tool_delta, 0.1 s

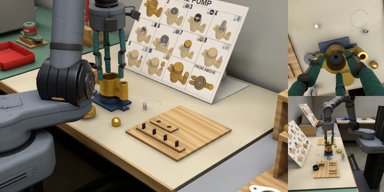R -105 533 1236, 0 100 0, 95 0 -30, 53. Camera 633, 0 44 90, 100 1 0

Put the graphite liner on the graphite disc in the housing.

R501499497500502499505
